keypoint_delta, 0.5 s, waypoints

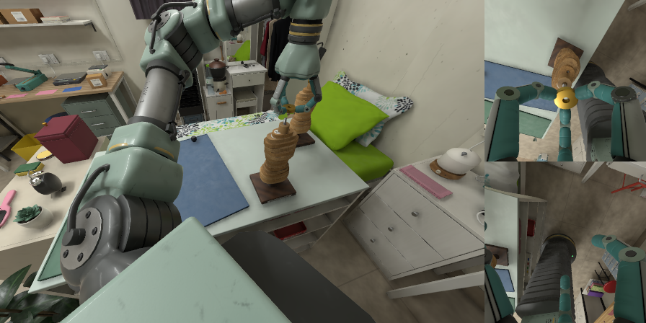R 562 194 140, 0 100 0, 4 0 -100, 131, tips 0 -112 126, 47 27 146, -47 27 146. L 120 209 396, 0 100 0, 95 0 -31, 29, tips 0 24 132, 19 -11 131, -19 -11 131. Base. Head 43 45. Camera 543, 0 71 70, 100 0 0

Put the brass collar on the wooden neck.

R500500500500500504500500495t500500500i500500500m500500500 L498507501485501505513501496t500493497i491505495m509505495 B500500500
